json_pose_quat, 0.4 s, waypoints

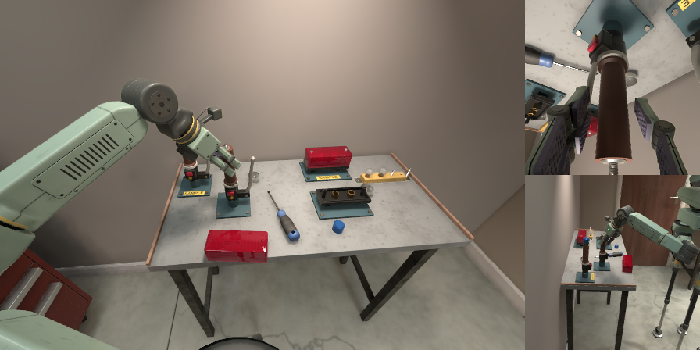R 710 -50 998, 28 -47 -83, 86 50 1, 49. Base. Camera 238 -23 1345, 74 -20 -65, -27 -96 0
{"arm": {"position": [0.710, -0.050, 0.998], "rotation": [0.251, 0.479, 0.829, -0.140], "gripper": 0.049}, "base": [0.000, 0.000, 0.000]}

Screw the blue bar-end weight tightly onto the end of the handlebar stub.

{"arm": {"position": [0.652, -0.049, 1.008], "rotation": [0.222, 0.438, 0.864, -0.107]}}
